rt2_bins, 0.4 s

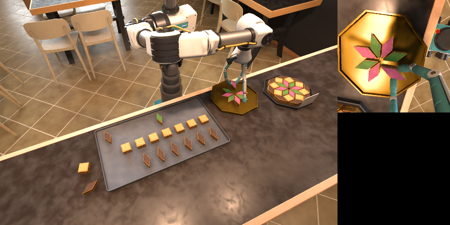R 425 140 58, 0 1 -100, -94 34 0, 101, tips 0 -138 177, 15 8 201, -15 8 201. Base. Camera 950 -452 721, -59 26 -77, 44 90 -4

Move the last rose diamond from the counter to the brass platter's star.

0 128 127 117 127 129 130 129 128 128 128 128 128 128 128 128 128 128 128 128
